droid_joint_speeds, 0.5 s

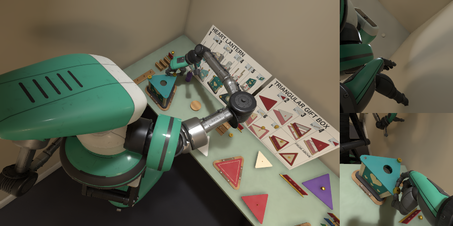R joints 109 55 -109 94 132 -65 -74, 483 -175 131, 0 1 -100, -15 99 1, 7, tips 15 32 107, 21 63 109, 7 44 71, -10 40 65, -21 40 58. L joints -54 14 1 133 20 87 -73, 223 304 240, 53 65 54, 3 62 -78, 96, tips 15 12 123, 21 -106 124, 4 -106 125, -13 -107 122, -28 -104 102. Torso joints 237. Base. Camera -99 -195 945, 40 0 -92, 22 -97 10

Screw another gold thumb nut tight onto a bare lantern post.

[0.00, 0.00, 0.00, 0.00, 0.00, 0.00, 0.00, 0.89, 0.003, -0.016, 0.004, -0.004, 0.018, 0.003, 0.000, 0.000, 0.000, 0.000, 0.000, 0.000, 0.000, 0.000, 0.000, 0.00, 0.00, 0.00, 0.00, 0.00, 0.00, 0.00, 0.00, 0.000, 0.000, 0.000, 0.000, 0.000, 0.000, 0.000, 0.000, 0.000, 0.000, 0.000, 0.000, 0.000, 0.000, 0.000, 0.000, 0.000, 0.000, 0.000]
